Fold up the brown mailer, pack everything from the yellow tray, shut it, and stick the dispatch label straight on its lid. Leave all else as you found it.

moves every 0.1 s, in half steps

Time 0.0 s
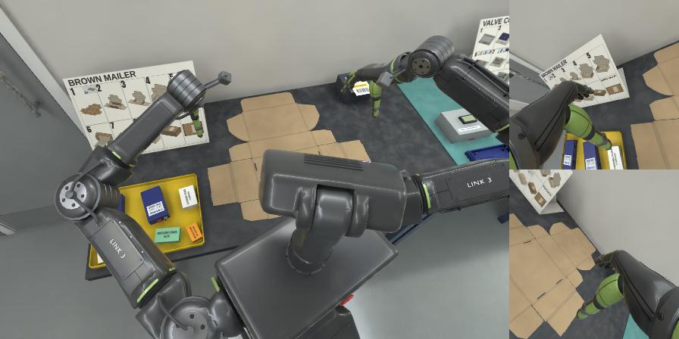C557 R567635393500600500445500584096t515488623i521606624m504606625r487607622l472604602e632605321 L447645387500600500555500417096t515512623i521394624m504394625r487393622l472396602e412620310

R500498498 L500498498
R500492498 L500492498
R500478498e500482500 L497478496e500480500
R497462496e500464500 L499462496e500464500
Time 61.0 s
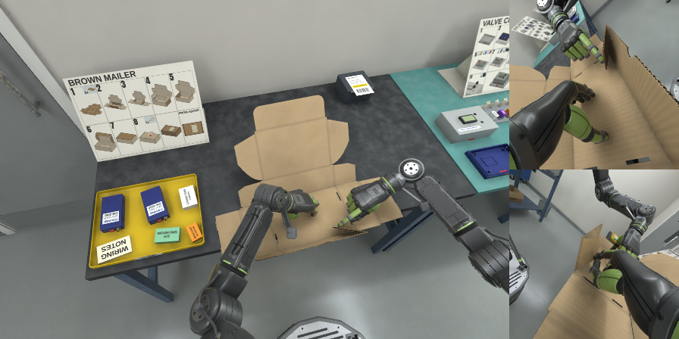C557 R573706338468594487413466464000t533578595i529611621m506540564r490538559l478537555e639669291 L529705337500600501407501462079t515499625i521404626m504405625r487403622l472403606e473662262

hold
Ri501500500
hold
R513488506500504500500
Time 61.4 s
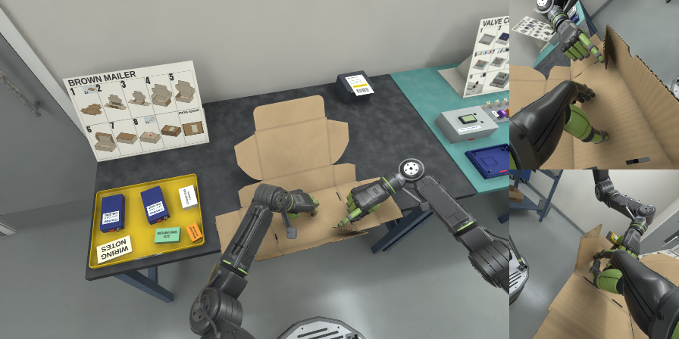C557 R573706338468594487413466464000t533578595i529611621m506540564r490538559l478537555e639669291 L529705337500600501407501462079t515499625i521404626m504404625r487403622l472403606e473662262

R540468524500514500500i500499500
R566460532500524500500e553482491
R579468523500534500500
R581468511500536500500
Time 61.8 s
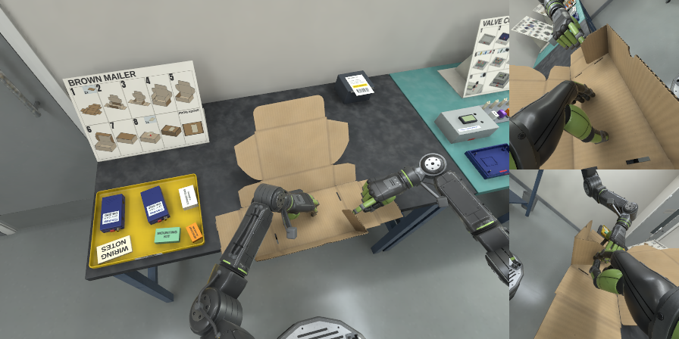C557 R585699344466594492408466479000t533578595i529610621m506540564r490538559l478537555e650667288 L529705337501600501407501462080t515499625i521404626m504404625r487403622l472403606e473662262

R569450503500530500500
R562440510500526502500
R562448534499524506500
R562466555499524508500
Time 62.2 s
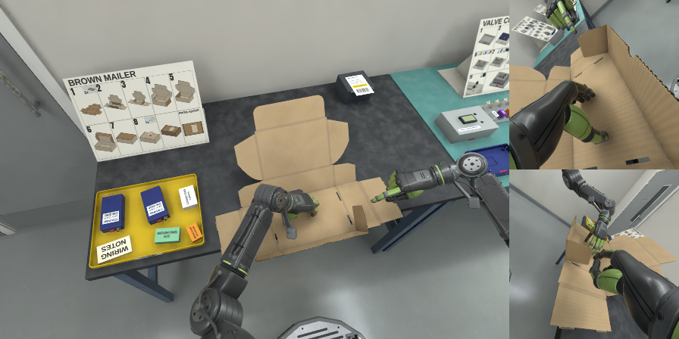C557 R600688347464593500407464498000t533578595i529610621m506540564r490538559l478537555e661664282 L529705337500600502407501462080t514499625i521404626m503404625r487403622l472403606e473662262

R553480564499524508500 L495522493
R533502567500522502500
R504528572500520498500
R482548574499520494500
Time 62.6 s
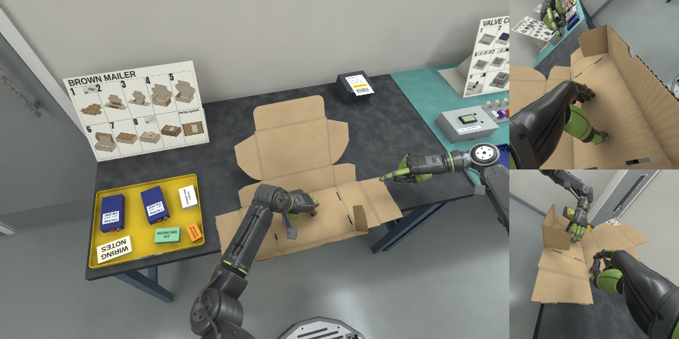C557 R608689363461592505409460514000t533578595i529610621m506540564r490538559l478537555e658661288 L529705337500600502407501462080t514500624i521404626m503405625r487403622l472403606e473662262

R474554577499520492500
R476554577501520492500
R476554577501520494500
R469554560501514496500
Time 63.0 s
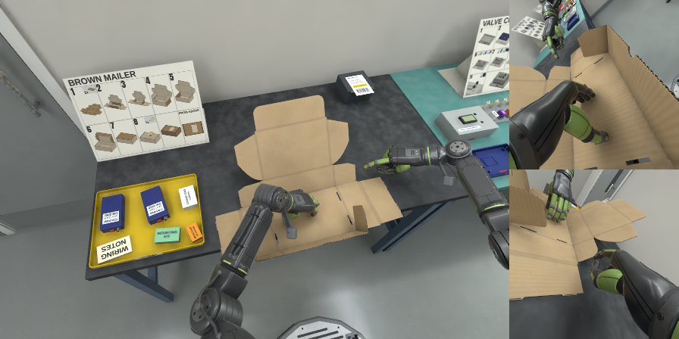C557 R604701380465593510411464528000t533578595i529610621m506540564r490538559l478537555e644658298 L529705337500600502407501462080t515500625i521404626m504405625r487403622l472403606e473662262

R458552529504502499500
R452540502504492501500
R452516481502490502500
R465490469502490500500
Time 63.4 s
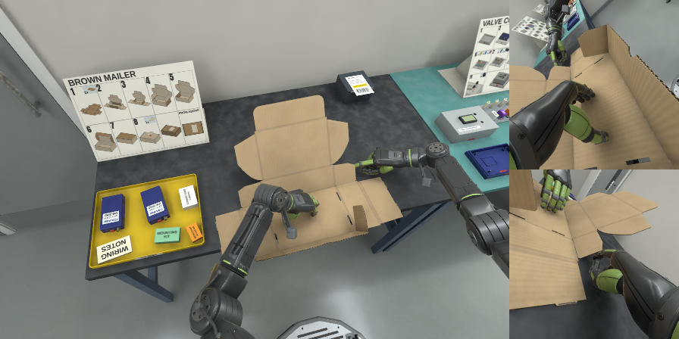C557 R595709383464593510411462526000t533578595i529610621m506540564r490538559l478537555e633655304 L529705337501600502407501462080t515500625i521404626m504405625r487403622l472403606e473662262

R487474458500486500500i500500501
R496464454500482500500 L494520491
R492464451500482500500
R480468451i500501499e540520469
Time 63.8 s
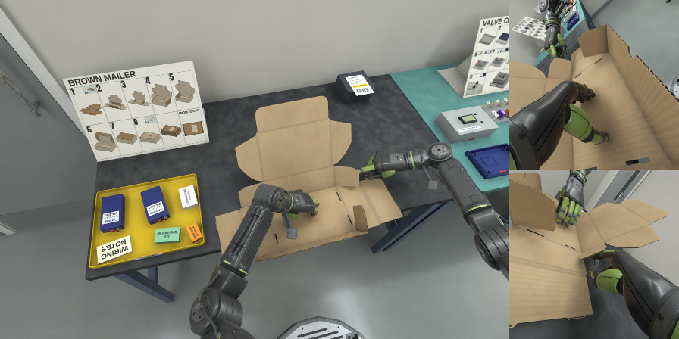C557 R593703373464593506408463515000t533578595i529610622m506540564r490538559l478537555e641661297 L529705337501600502407501462080t514500624i521404626m503405625r487403622l472403606e473662262

R471472450499506496500i500500499e546528458
R466476451499518494500i501501499
R458478452499526496500
R452484457500532498500
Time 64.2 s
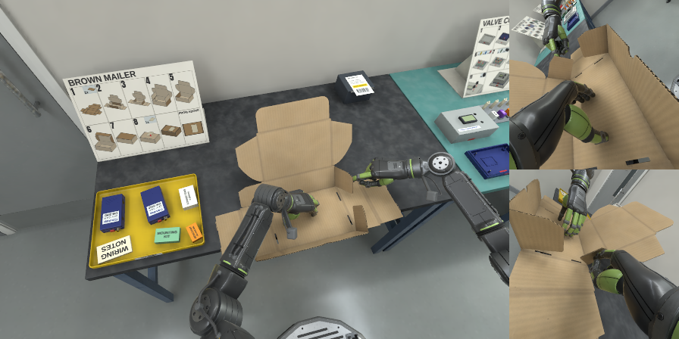C557 R586698363467594509409466525000t533578595i528609622m506540564r490538559l478537555e650668287 L529705337501600502407501462080t514500624i521404626m503405625r487403622l472403606e473662262

R445490464500538498500
R441498471500544500500i501502499
R436504480500548500500
R433512487500548500500i501502499
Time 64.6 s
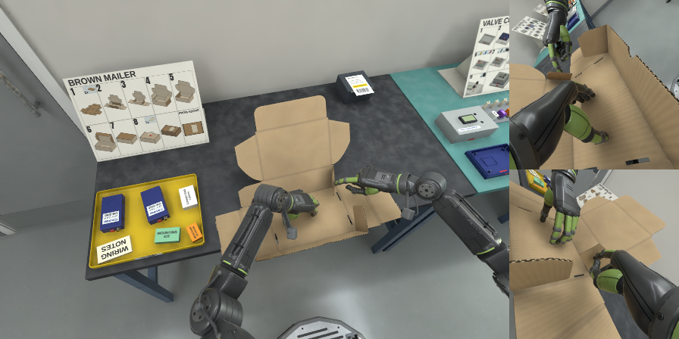C557 R574698357472594518421467552000t533578595i529609621m506540564r490538559l478537555e651674279 L529705337500600502407501462080t514500624i521404626m503405625r487403622l472403606e473662262

R434518495502546500500i500502500e428552469
R447518497500538500500i500501500
R473508498500522500500i500501500
hold
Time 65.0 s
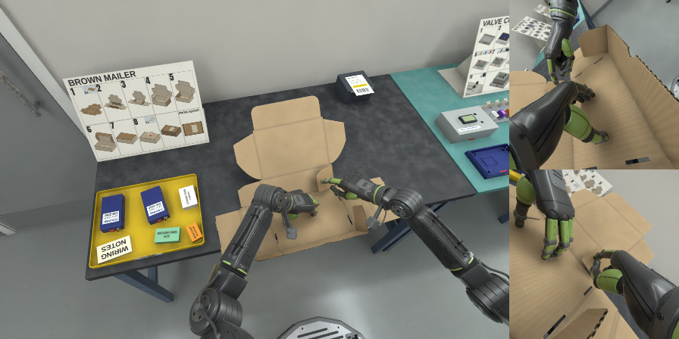C557 R564700357477594525437466570000t533578595i529611621m506540564r490538559l478537555e639682274 L529705337501600502407501462080t514499625i521404626m503404625r487403622l472403606e473662262

L495520493
R500502500
Ri500499500
hold
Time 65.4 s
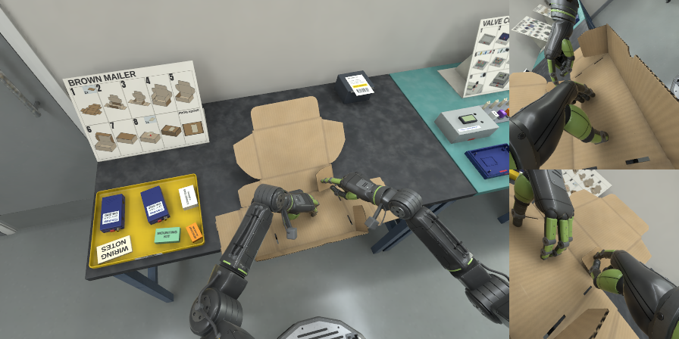C557 R564701357477594526438466570000t533578595i529611621m506540564r490538559l478537555e639682274 L529705337501600502407501462080t514499625i521404626m503404625r487403622l472403606e473662262

hold
R525490502500478498500i499499501
R551482504500456500500
R569478511500448500500
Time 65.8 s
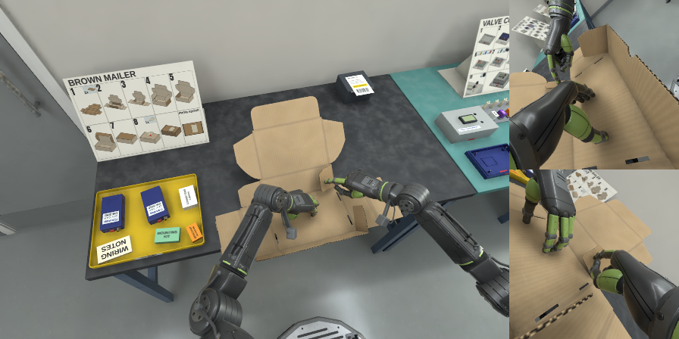C557 R569699357474594522427466560000t533578595i529610622m506540564r490538559l478537555e647677277 L529705337500600502407501462080t514499625i521404626m503404625r487403622l472403606e473662262

R569482513498448500500
R571482523498448502500
R570480531499450504500
R564466534501458504500
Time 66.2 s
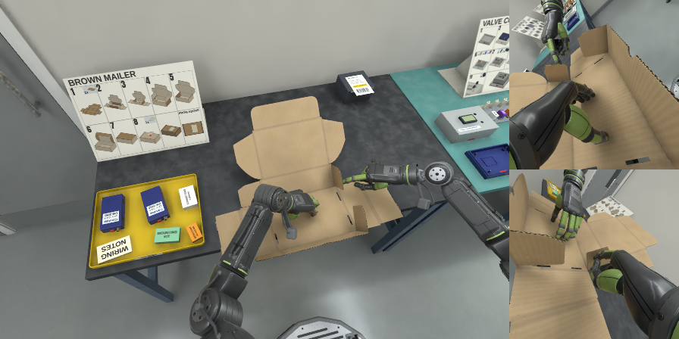C557 R584696361468594511411466530000t533578595i528610622m506540564r490538559l478537555e654666286 L529705337500600502407501462080t514499625i521404626m503404625r487403622l472403606e473662262

R559454525501468506500
R561460488502480512500
R567476450501488518500
R570486430502492522500
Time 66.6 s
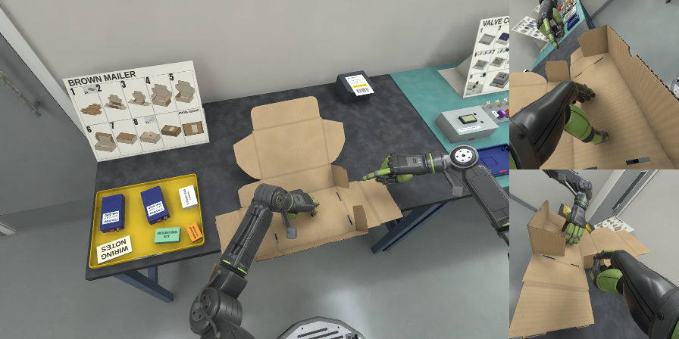C557 R597689360459591506410458514000t533578595i528610622m506540564r490538559l478537555e659662286 L529705337501600501407501462080t515499625i521404626m504404625r487403622l472403606e473662262

R569486428504494522500
R567486426502494522500
R562488433501494520500
R538492457500496512500
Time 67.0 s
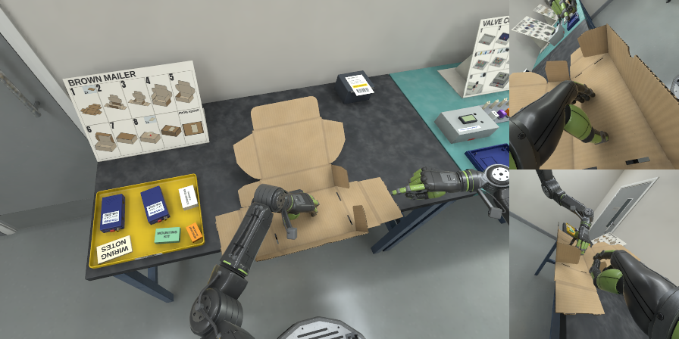C557 R611685345445583506417444508000t533578595i528610622m506540564r490538559l478537555e670664271 L529705337500600502407501462080t514499625i521404626m503404625r487403622l472403606e473662262

R512496484
hold
L493522493
hold
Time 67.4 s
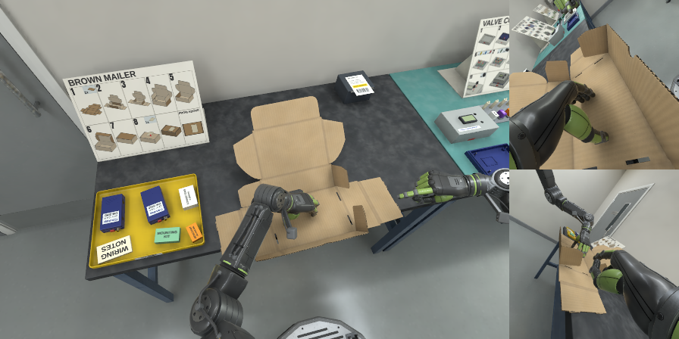C557 R613685343443582505418443508000t533578595i528610622m506540564r490538559l478537555e671664270 L529705337501600502407501462080t514500625i521404626m504404625r487403622l472403606e473662262

R498500498500500500500t500493508i499500500m500499504r500500501
Rt497473523i497498501m500500523r500496511l501498504 L495522493
Rt490439531i494497502m499526553r499507542l502498525
Rt487425520i494497502m498559554r496541560l498520549
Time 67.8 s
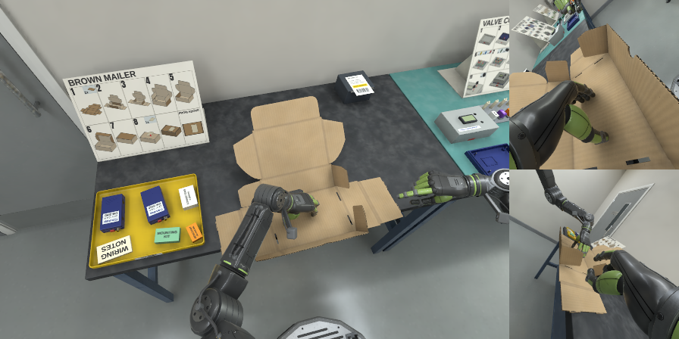C557 R613685343443582505418443508010t530550619i525609623m505541593r490533576l480534564e671665270 L529705337501600502407501462081t514500624i521404626m504405625r487403622l472403606e473662262

Rt486440505m499557533r498568546l493560544
Rt491466496m500535507l493566519
Rm500518499l497544495
Rr500512498
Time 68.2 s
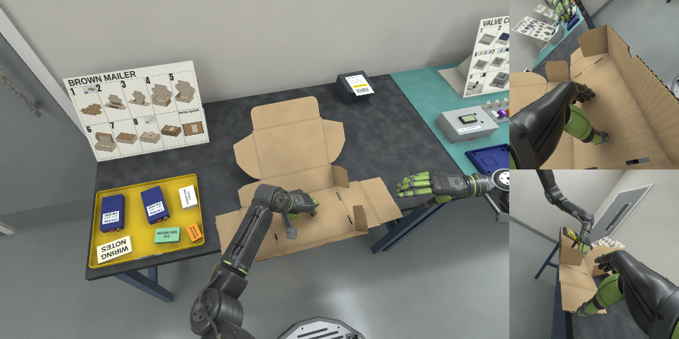C557 R613685343443582505418443508096t516490623i521606624m504600625r488600623l472598605e671665270 L529705337501600502407501462081t514500624i521404626m504405625r487403622l472403606e473662262

Rl500506497
hold
hold
hold
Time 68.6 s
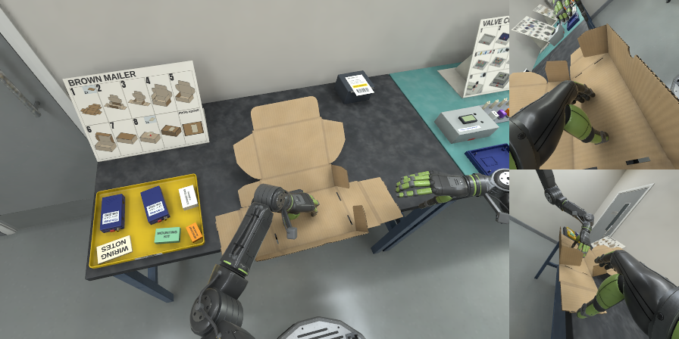C557 R613685343443582505418443508096t515488623i521606624m504606625r488606622l472604602e671665270 L529705337501600502407501462081t514500624i521404626m504405625r487403622l472403606e473662262

hold
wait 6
R518538497501504506500t500512501i500493501m500492500r500493500l500495503
R532578495502506512500t500517501i500488501m500487500r500488500l500491505
R519598493t500515501i500486501m500487501r500488500l501491504
